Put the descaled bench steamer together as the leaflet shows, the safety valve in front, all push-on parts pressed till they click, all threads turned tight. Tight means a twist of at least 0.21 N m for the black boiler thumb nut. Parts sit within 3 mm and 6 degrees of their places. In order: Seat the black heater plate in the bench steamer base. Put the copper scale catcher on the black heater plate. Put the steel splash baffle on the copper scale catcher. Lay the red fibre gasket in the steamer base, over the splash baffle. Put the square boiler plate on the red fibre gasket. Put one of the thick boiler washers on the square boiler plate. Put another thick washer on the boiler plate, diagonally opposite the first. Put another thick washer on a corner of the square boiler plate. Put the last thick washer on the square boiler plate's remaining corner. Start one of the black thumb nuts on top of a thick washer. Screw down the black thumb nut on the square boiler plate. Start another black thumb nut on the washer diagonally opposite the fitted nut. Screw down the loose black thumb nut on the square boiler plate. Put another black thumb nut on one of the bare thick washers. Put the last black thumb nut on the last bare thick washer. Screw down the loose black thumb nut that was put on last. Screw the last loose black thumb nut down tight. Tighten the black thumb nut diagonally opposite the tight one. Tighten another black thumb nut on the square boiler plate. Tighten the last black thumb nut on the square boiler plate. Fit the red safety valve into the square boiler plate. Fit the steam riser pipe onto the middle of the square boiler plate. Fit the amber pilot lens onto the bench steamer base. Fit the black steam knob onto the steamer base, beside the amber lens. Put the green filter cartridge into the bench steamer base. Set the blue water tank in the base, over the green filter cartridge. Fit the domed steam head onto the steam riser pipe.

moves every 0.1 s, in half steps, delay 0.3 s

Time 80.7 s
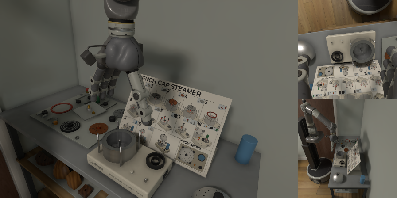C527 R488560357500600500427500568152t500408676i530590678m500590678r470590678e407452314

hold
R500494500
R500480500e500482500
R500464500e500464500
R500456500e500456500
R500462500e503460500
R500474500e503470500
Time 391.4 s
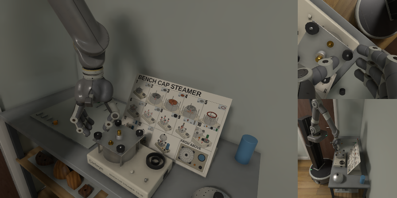C527 R464593376500600500401500490035t500470675i530528678m500528678r470528678e419442346

hold
R500504500500512500500
R500506500500526500500
R500508500500538500500
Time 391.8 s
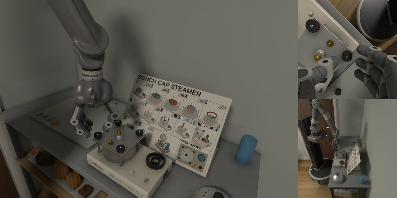C527 R464594376500600500401500488035t500470675i530528678m500528678r470528678e419442346

R500508500502544501500
R500508500502538501500
R501510498500528500500
R500520500500516500500
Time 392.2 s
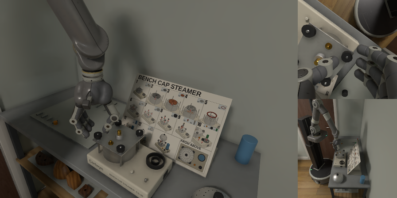C527 R464595376500600500400500510035t500470675i530528678m500528678r470528678e420443347

R500526500
R500522500
R500512500
hold
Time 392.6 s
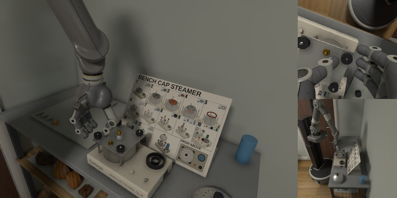C527 R464599376499600500404499527035t500470675i530528678m500528678r470528678e423445350

R500500500
hold
hold
Rt500504500i500496500m500495500r500495500
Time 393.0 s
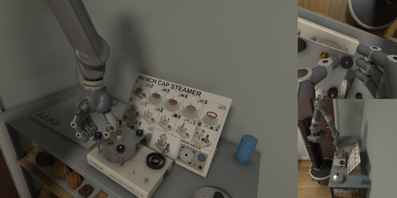C527 R464601376500600501404499527035t500470675i530528678m500528678r470528678e424445351

hold
Ri500496500m500495500r500495500
Rt500504500i500496500m500495500r500496500
Rt500500501i500501500m500499500r500499500
Rt500506498i500498499m500498499r500497499
Rt500514495i500494498m500494498r500493498
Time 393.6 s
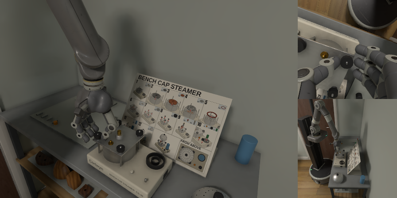C527 R464601376500600501404499527026t500474675i530524678m500523678r470523678e424445351

Rt500520492i500490497m500491497r500491497
R498500499500526500500t500517493
R498500499500568500500t500516494i500494499m500489497r500495499
R498498499499598502500t500513496i500498500r500498500
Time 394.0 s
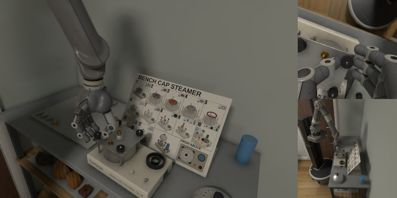C527 R465601376500600501404500527021t500477675i530519676m500522678r470517677e425445351

R498498499499608502500t500510496i500501500m500489497r500500501e480500533
R497500500498608499500t500508498i500503501m500491498r500502501
R497500500498608499500t500504499i500504502m500493498r500503501
R497500500500608500500t500503499i500504502m500494499r500504501
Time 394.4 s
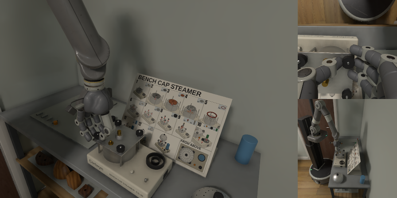C527 R465601376499600501432499573021t500479675i530513675m500523678r470512675e422446355

R497500500500608500500t500502499i500504501m500495499r500504501
R497500500499608502500t500501500i500503501m500496499r500504501
R497500500499608502500t500501500
R499500502500608500500m500495498e477508536
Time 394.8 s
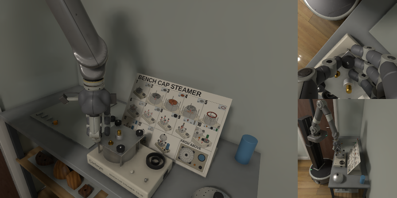C527 R465601376500600501508499600022t500478675i530517677m500523678r470515677e418446361

R497500500500606500500t500502499
R497500500500606500500t500503499m500494499r500499500
R499500502499606502500i500499500
R500500500499608502500t500503499
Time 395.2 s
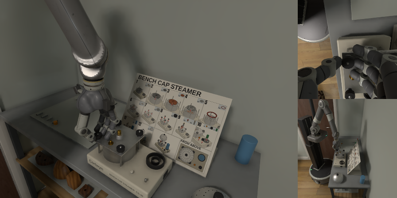C527 R464601376500600501579500562023t500477676i530519678m500523678r470518677e414447368

R499500502500608500500m500494499e471518546
R499500502498606499500t500502499m500495499
R499500502498606499500i500501500r500501500
R500502500500606500500t500501500
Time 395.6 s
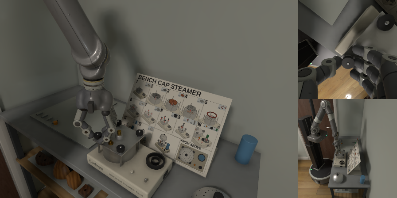C527 R464601376499600501599501484023t500477676i530518678m500523679r470517677e408450377

R500502500502608501500m500495498
R500500500500608500500
R500500500499606502500
R502500501499606502500m500495498e467546556
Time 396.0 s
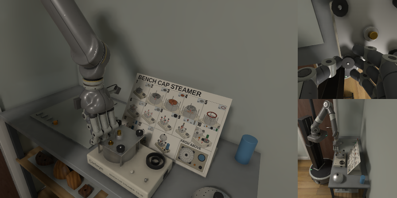C527 R464601376500600500556500417023t500477676i530519678m500523679r470518677e402456387

R502502501500608500500t500502499
R500500500500582500500
R500500500500538500500t500503499m500494499
Rt500504499i500499500r500499500
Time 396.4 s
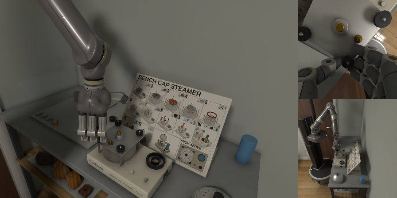C527 R465601376499600500477500403023t500476676i530519678m500523678r470518677e395466399

Rm500493499
Rm500493498
Rt500502500m500497499
Rt500499500i500501500m500500499r500501500
